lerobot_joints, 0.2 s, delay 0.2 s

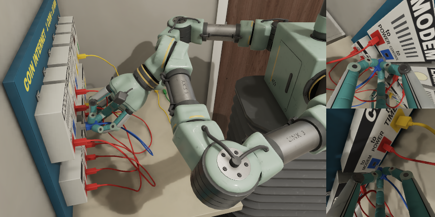R joints 91 17 -103 94 56 -72 -76, 676 9 953, 77 19 -61, -60 -15 -79, 8, tips 0 -5 144, 14 5 145, -15 7 146. L joints 88 36 -68 113 90 -130 -58, 622 212 1112, 76 20 -62, 60 15 79, 9, tips 0 6 144, 14 -6 146, -14 -6 145. Torso joints 340. Base. Camera 450 704 1504, 1 -81 -58, -100 -2 0
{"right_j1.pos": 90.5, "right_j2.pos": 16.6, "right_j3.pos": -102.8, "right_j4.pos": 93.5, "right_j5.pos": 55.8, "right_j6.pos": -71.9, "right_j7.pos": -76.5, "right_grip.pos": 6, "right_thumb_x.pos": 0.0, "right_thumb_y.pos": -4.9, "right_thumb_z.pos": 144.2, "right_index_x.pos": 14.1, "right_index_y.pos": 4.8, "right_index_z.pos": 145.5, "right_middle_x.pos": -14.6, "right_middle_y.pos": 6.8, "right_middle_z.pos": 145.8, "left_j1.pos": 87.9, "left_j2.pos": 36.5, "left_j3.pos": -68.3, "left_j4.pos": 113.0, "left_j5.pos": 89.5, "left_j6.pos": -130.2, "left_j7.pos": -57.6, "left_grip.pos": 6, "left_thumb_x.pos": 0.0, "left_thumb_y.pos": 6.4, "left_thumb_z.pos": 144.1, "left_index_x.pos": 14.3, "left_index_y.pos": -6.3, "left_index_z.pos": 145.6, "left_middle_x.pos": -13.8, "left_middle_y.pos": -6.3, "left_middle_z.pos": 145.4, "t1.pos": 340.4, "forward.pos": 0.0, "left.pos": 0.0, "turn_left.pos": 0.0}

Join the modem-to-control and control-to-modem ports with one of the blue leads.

{"right_j1.pos": 90.3, "right_j2.pos": 15.3, "right_j3.pos": -102.6, "right_j4.pos": 89.6, "right_j5.pos": 55.7, "right_j6.pos": -69.5, "right_j7.pos": -78.8, "right_grip.pos": 0, "right_thumb_x.pos": 0.0, "right_thumb_y.pos": 2.4, "right_thumb_z.pos": 140.0, "right_index_x.pos": -1.1, "right_index_y.pos": -0.7, "right_index_z.pos": 137.4, "right_middle_x.pos": 0.8, "right_middle_y.pos": -0.4, "right_middle_z.pos": 137.4, "left_j1.pos": 86.8, "left_j2.pos": 36.0, "left_j3.pos": -67.1, "left_j4.pos": 110.2, "left_j5.pos": 85.8, "left_j6.pos": -127.7, "left_j7.pos": -61.9, "left_grip.pos": 0, "left_thumb_x.pos": 0.0, "left_thumb_y.pos": 6.3, "left_thumb_z.pos": 144.1, "left_index_x.pos": -6.7, "left_index_y.pos": -3.0, "left_index_z.pos": 134.6, "left_middle_x.pos": 7.0, "left_middle_y.pos": -3.7, "left_middle_z.pos": 134.5, "t1.pos": 340.4, "forward.pos": 0.0, "left.pos": 0.0, "turn_left.pos": 0.0}
